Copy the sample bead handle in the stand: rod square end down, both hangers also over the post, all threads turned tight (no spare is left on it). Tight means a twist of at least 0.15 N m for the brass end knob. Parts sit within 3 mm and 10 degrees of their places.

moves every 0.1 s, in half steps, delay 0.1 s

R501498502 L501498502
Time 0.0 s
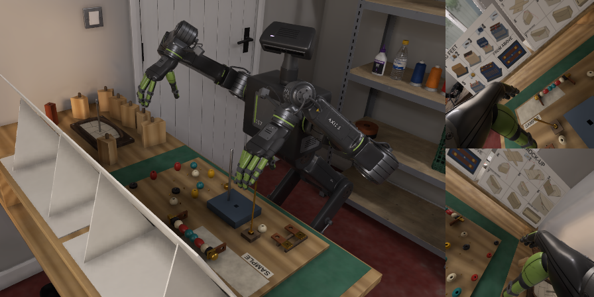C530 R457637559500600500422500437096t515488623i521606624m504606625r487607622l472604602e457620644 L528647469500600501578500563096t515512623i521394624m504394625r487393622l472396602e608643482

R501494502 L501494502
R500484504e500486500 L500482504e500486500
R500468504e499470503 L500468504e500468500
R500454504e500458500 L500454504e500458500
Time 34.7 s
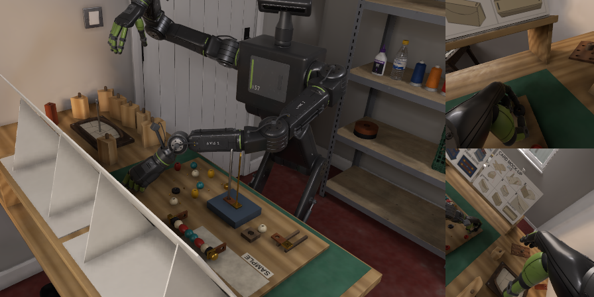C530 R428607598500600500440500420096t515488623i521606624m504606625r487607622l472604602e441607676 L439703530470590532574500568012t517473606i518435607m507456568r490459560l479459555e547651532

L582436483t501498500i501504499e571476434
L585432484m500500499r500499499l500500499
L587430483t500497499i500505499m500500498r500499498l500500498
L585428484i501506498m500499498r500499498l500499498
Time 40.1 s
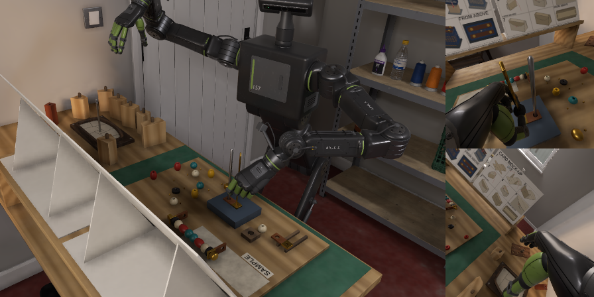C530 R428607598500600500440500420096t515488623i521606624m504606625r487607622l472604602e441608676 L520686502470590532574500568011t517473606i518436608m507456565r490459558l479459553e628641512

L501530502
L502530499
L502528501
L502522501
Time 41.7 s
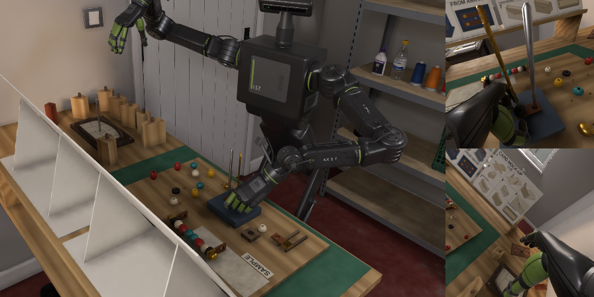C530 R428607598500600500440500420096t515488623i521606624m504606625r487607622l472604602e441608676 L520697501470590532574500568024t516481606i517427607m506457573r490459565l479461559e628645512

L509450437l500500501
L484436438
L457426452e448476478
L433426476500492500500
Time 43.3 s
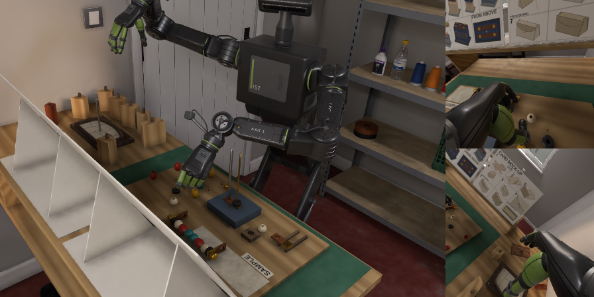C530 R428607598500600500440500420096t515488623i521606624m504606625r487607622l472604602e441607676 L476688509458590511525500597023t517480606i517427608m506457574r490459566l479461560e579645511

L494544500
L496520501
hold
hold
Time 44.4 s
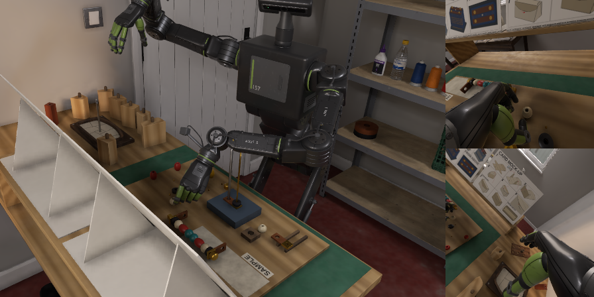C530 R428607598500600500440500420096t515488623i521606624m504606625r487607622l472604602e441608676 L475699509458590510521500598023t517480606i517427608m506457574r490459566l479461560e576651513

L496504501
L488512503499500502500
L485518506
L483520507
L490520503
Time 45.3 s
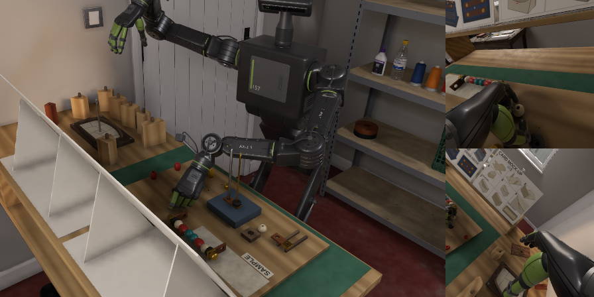C530 R428607598500600500440500420096t515488623i521606624m504606625r487607622l472604602e441608676 L471705510457590509522500598023t517480606i517427608m506457574r490459566l479461560e572654516

L502498501t500495500i500505500
hold
Li501505500
Lt500498500i500505500
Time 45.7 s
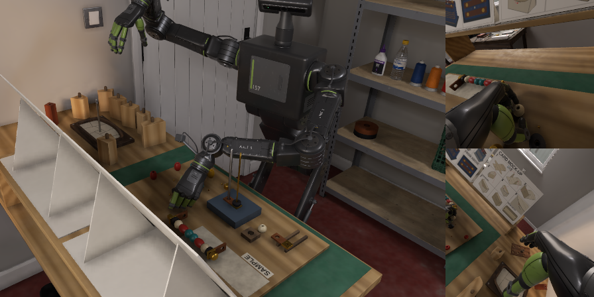C530 R428607598500600500440500420096t515488623i521606624m504606625r487607622l472604602e441608676 L471705510457590509522500598017t517476606i517431608m506457574r490459566l479461560e572655516

Lt500498500i500505500
Lt500498500i500505500
Lt501497500i501505500
Lt500500499i500501500
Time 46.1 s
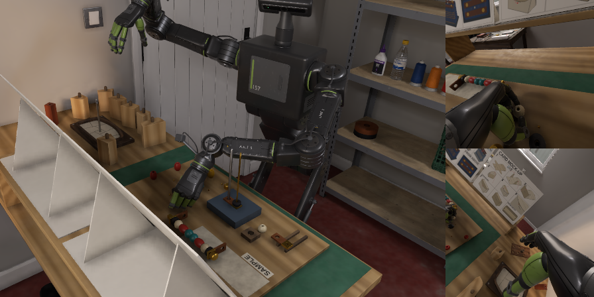C530 R428607598500600500440500420096t515488623i521606624m504606625r487607622l472604602e441608676 L471705510457590509522500598012t517474607i518436608m506457574r490459566l479461560e572655516

Lt500498498i500502498m500500499r500500499l500500499
Lt500495498i501504497m500500497r500500497l500500497
L502496501i501505497l501500497
L506484507t500495499i501506498m500500497r499500497
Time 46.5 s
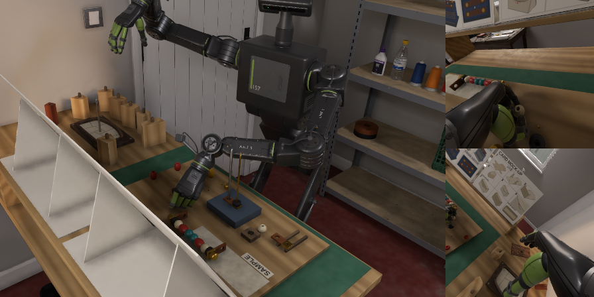C530 R428607598500600500440500420096t515488623i521606624m504606625r487607622l472604602e441608676 L471705510457590509521500598010t517472606i518437607m507457572r491459564l479461558e573655516

L512466511t500495498i501507498m500500497r499500497l501499497
L519442515m500500497r500500497e508470485
L524420518m500500497r500500497l500500498
L529406508500506500500m500500497r500499497l500500498
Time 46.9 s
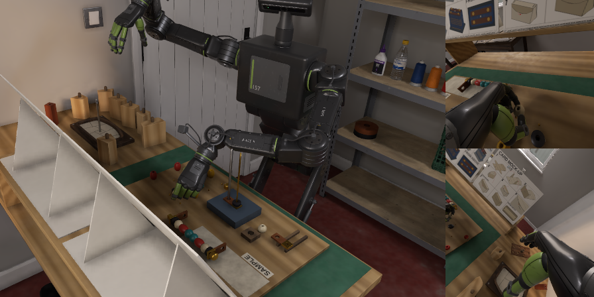C530 R428607598500600500440500420096t515488623i521606624m504606625r487607622l472604602e441607676 L473696512457590509521501598009t518471606i518437608m507456569r490459561l479460555e574652515

L532400497500514500500
L536398481500518500500m500500497r500499497l500499498e544444473
L542404471500520500500e549444475
L548408465502520499500e560450478
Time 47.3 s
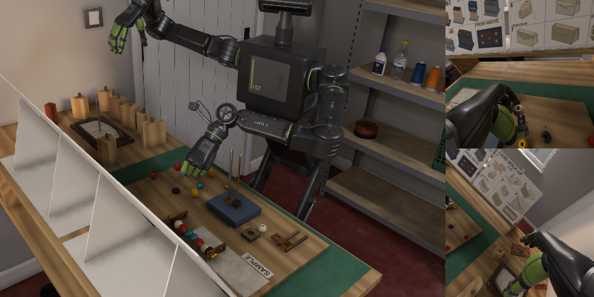C530 R428607598500600500440500420096t515488623i521606624m504606625r487607622l472604602e441607676 L480676511458590513531501595009t518471606i518437608m507456565r490458557l479460552e581642509

L557414465501520498500m500499498r500499499l500499499e566458483
L567420464500520500500e573460487
L577430470500518500500
L587440477500512500500
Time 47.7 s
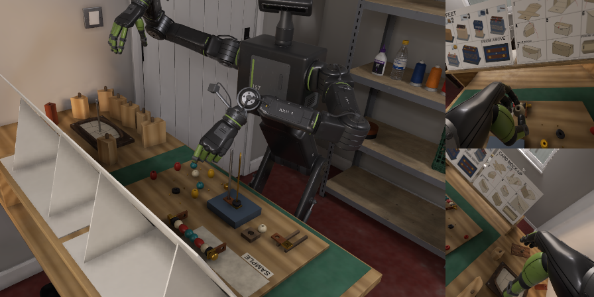C530 R428607598500600500440500420096t515488623i521606624m504606625r487607622l472604602e441607676 L492658503460590519544501590010t518471606i518437608m507455563r490458556l478459551e595632506

L594450486
L594464496
L589478506
L570494511
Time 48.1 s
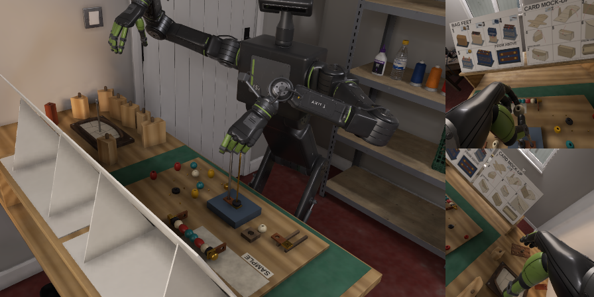C530 R428607598500600500440500420096t515488623i521606624m504606625r487607622l472604602e441607676 L511649501461590520547501588010t518471606i518437608m507455563r490458556l478459551e614628506

L546504510
L520504505
hold
L501500502
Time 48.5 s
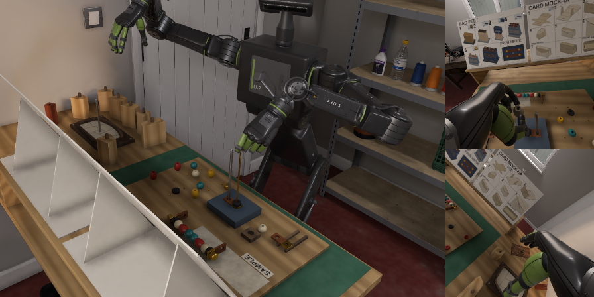C530 R429606598500600500440500420096t515488623i521606624m504606625r487607622l472604602e441607676 L520649502461590520547501588010t518471606i518437608m507455563r490458556l478459551e624628509

hold
hold
L502502501
L500508500
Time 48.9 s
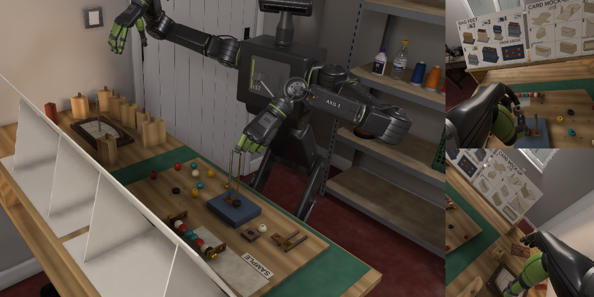C530 R428607598500600500440500420096t515488623i521606624m504606625r487607622l472604602e441607676 L520649502461590520547501588010t518471606i518437608m507455563r490458556l478459551e624628509

L498512501
L500512500
L502508501
hold
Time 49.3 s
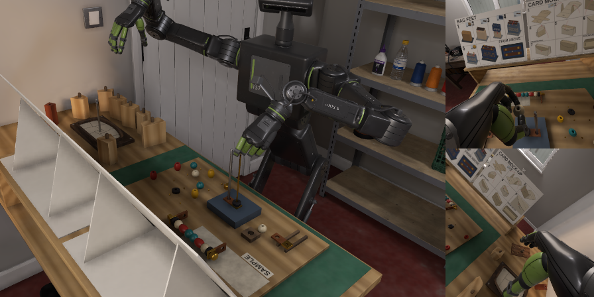C530 R428607598500600500440500420096t515488623i521606624m504606625r487607622l472604602e441607676 L519652502461590520547500588010t518471606i518437608m507455563r490458556l478459551e624629509

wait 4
L501498502
hold
hold
hold
L502508501t499495498i502509496r499499499
L502516501
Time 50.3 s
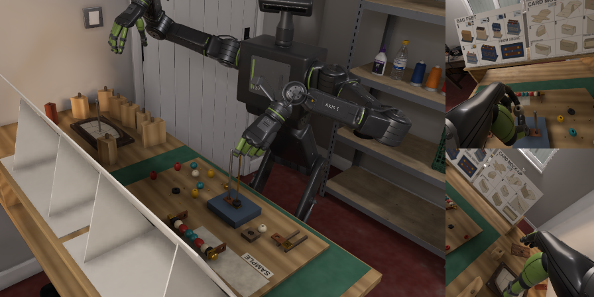C530 R428607598500600500440500420096t515488623i521606624m504606625r487607622l472604602e441607676 L519652502461590520547501588010t518471606i518437608m507455563r490458556l478459551e624629509

L502524501
L502528501i501509495e507504502
L502530501
L502528499
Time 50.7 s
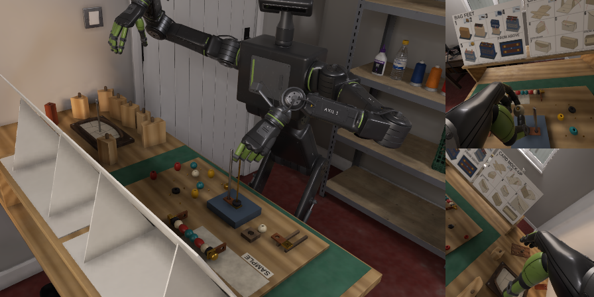C530 R428607598500600500440500420096t515488623i521606624m504606625r487607622l472604602e441607676 L519658502461590521547500588010t517471607i518437608m507455563r489457556l478459551e625631509

L502528501
L502528501
L502528501
L502530501
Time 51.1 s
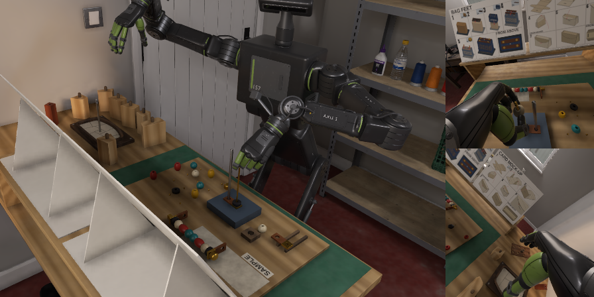C530 R428607598500600500440500420096t515488623i521606624m504606625r487607622l472604602e441607676 L519664502461590520547501588010t517471607i518437608m507455563r489457556l478459551e626633509

L502530501
L502530501
L502528499
L502528501
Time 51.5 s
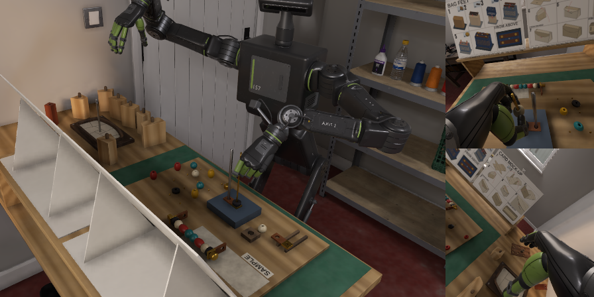C530 R428607598500600500440500420096t515488623i521606624m504606625r487607622l472604602e441607676 L519671502461590520547501588010t517471607i518437608m507455563r489457556l478459551e627636510

L502528501
L501530502
L500530500
L502530501
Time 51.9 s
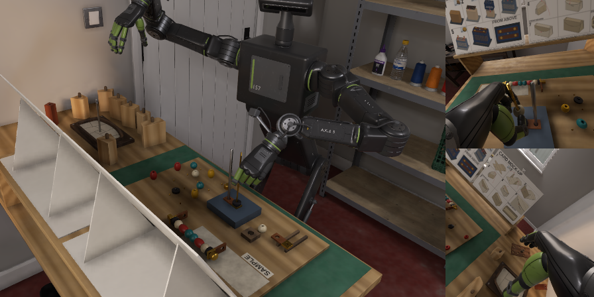C530 R428607598500600500440500420096t515488623i521606624m504606625r487607622l472604602e441607676 L519677502461590520547501588010t517471607i518437608m507455563r489457556l478459551e627638511

L502528501
L502528501
L502528501
L502530501
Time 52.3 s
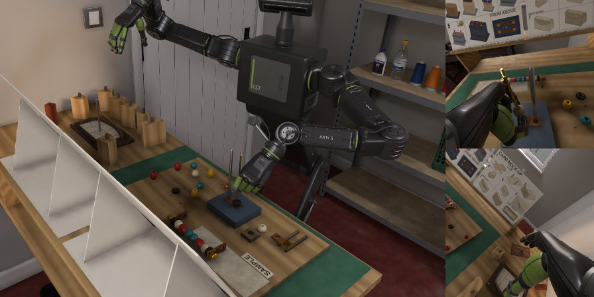C530 R428607598500600500440500420096t515488623i521606624m504606625r487607622l472604602e441607676 L519684502461590520547500588010t517471607i518437608m507455563r489457556l478459551e627641511

L502528501
L502528501e498506501
L502524501
L502518501t500496498i501507497
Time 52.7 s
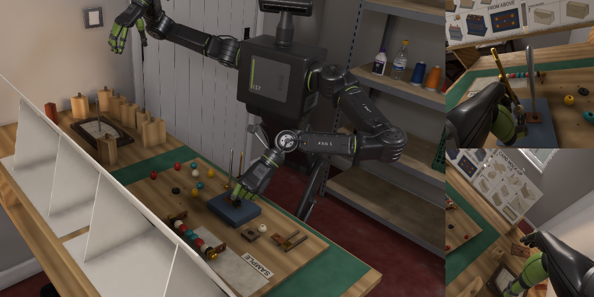C530 R428607598500600500440500420096t515488623i521606624m504606625r487607622l472604602e441608676 L519691503461590520547500588010t517471607i518437608m507455563r489457556l478459551e627644512

L501510502t500499499i500502499
Lt500501500i500499500
Lt500504500i500497500
L502498501t499506501i499496499
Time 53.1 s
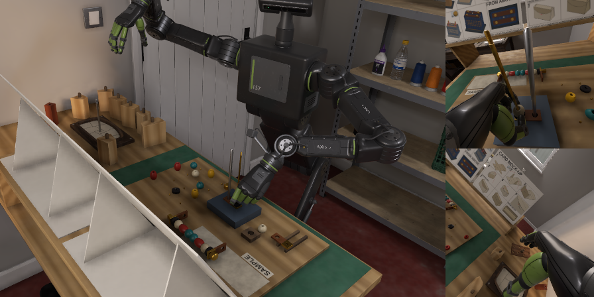C530 R428607598500600500440500420096t515488623i521606624m504606625r487607622l472604602e441608676 L519694503461590520547501588011t517471607i517435608m507455563r489457556l478459551e627645512

Lt499510500i499490499m500501505r500502504l500500503
Lt499506500i499492500m500502507r500501503l500501503
Lt500502499i499496500m500502507r500502506l501502506
L504498499m500500506r500501504l501501503
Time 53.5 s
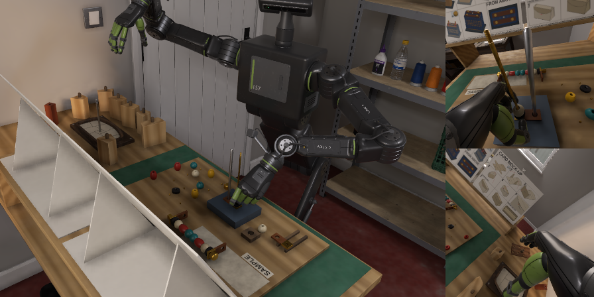C530 R428607598500600500440500420096t515488623i521606624m504606625r487607622l472604602e441608676 L519694503461590520547501588024t516481607i517426607m507457567r490458559l478459553e627645512

L515492496500502500500i500501500m500499504r500500504l500500503
L530486496m500499503r500500502l500500502
L549478505500504500500r500500502
L560474522500508500500r500500502l501500501
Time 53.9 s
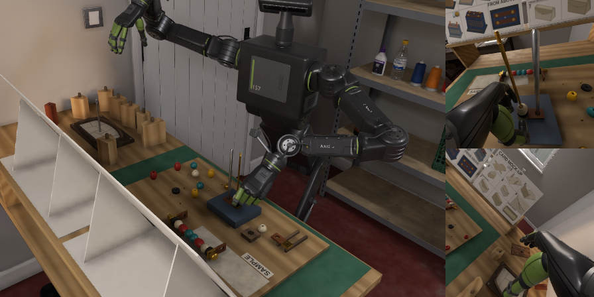C530 R428607598500600500440500420096t515488623i521606624m504606625r487607622l472604602e441608676 L522693502461590521548500588023t516480606i516427607m507457573r490459563l478460558e630643513

L552474552500508500500r500500502l501500501
L531480579500508500500
L499490592500508500500r500501501l500501501
L468498592502508499500e457518481
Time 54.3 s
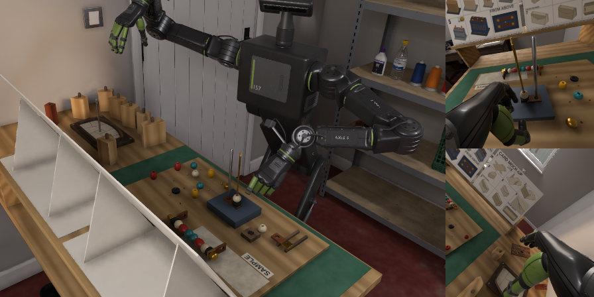C530 R429606598500600500440500420096t515488623i521606624m504606625r487607622l472604602e441608676 L532688512462590522553501585023t516480606i516427607m507457574r490459566l479460559e640639517

L443504585502510499500
L428506575500510500500
L418508563500508500500
L411508551500508500500
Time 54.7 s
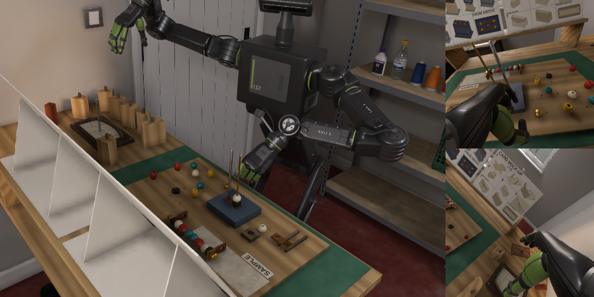C530 R428607598500600500440500420096t515488623i521606624m504606625r487607622l472604602e441607676 L522688530464590526558500581023t516480606i516427607m507457574r490460566l478461560e626646512

L407508539500508500500e387528491
L403508532500510500500e391520498
L401508524500510500500e395514505
L399508519500508500500e401510510
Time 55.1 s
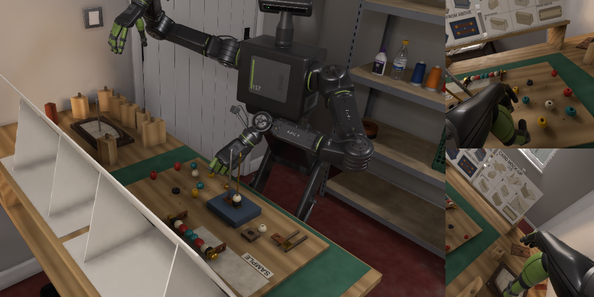C530 R428607598500600500440500420096t515488623i521606624m504606625r487607622l472604602e441608676 L501691539466590528563500577023t516480606i516427607m507457574r490460566l478461560e602652510

L399506510499508502500e406504514
L400506506499508502500e410500520
L399506502501508502500
L398506498500508500500
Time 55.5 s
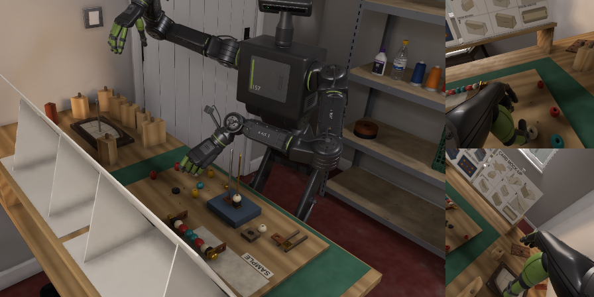C530 R428607598500600500440500420096t515488623i521606624m504606625r487607622l472604602e441608676 L479693542468590530568500573023t516480606i516427607m507457574r490460566l478461560e581654513

L405510496500508500500
L415512495501506502500
L438514495501504502500
L464514498499504502500
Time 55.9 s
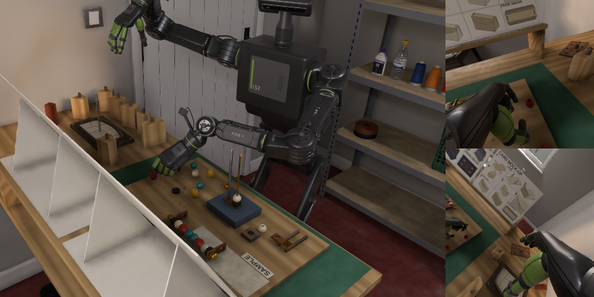C530 R428607598500600500440500420096t515488623i521606624m504606625r487607622l472604602e441607676 L458696542471590532573499569023t516480606i516427607m507457574r490460566l478461560e564653520

L487508498
L499502498
hold
hold
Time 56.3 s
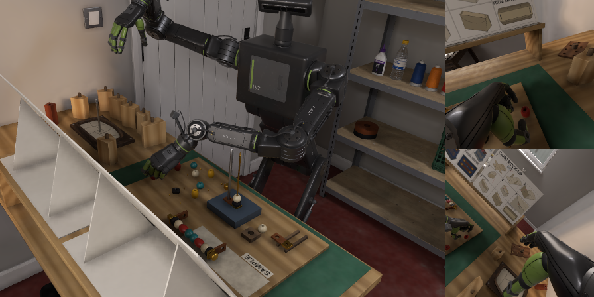C530 R428607598500600500440500420096t515488623i521606624m504606625r487607622l472604602e441607676 L453698542471590532574500567023t516480606i516427607m507457574r490460566l478461560e560654523

L499504502
L493510506
L491516511e487506512
L493518510501498502500e486502510
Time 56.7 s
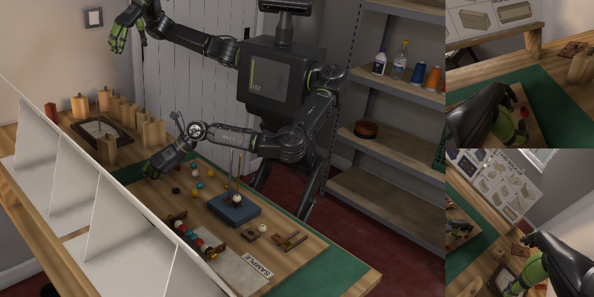C530 R428607598500600500440500420096t515488623i521606624m504606625r487607622l472604602e441607676 L452699543471590533574500567023t516480606i516427607m507457574r490460566l478461560e559654524

L496520507e491508511
L499518502
hold
L502502501
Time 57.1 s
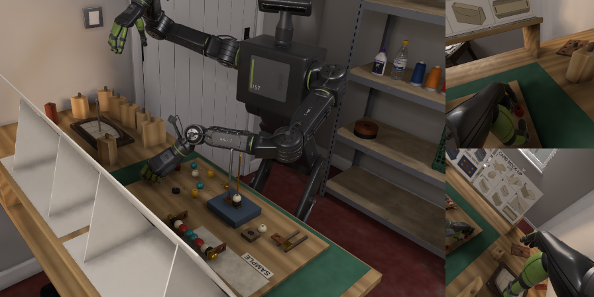C530 R428607598500600500440500420096t515488623i521606624m504606625r487607622l472604602e441607676 L450704544470590533573500568023t516480606i516427607m507457574r490460566l478461560e558656526

hold
Lt501495500i501505500
hold
Li501505500
